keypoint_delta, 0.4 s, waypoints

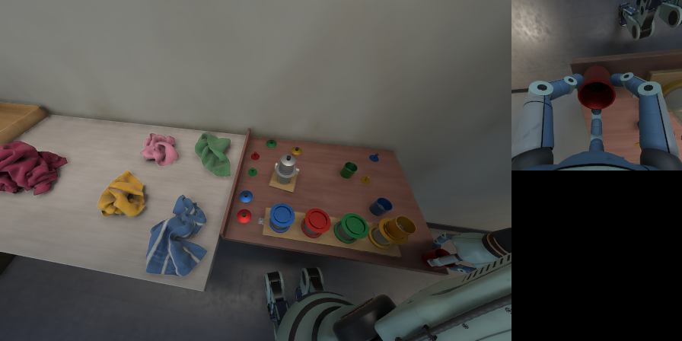R 570 582 96, -1 100 0, -72 0 70, 47, tips 0 -31 146, 27 16 147, -29 16 147. Base. Camera 1426, 0 80 60, 100 0 0

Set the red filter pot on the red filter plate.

R500491500488501511511501489t500508497i489493496m512493496
